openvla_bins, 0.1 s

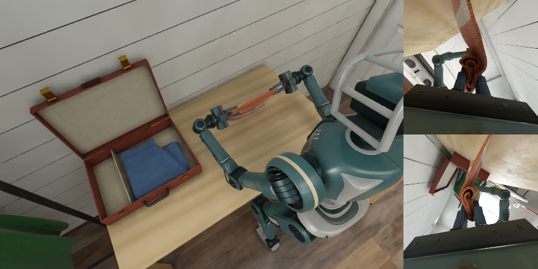R 374 -228 1096, -86 50 -10, 47 86 19, 15. L 171 -120 1049, 88 -39 28, -36 -92 -17, 19. Base. Camera 1006, -9 -54 -84

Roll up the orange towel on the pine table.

128 129 129 149 115 131 23 128 128 128 149 120 136 38 128 128 128
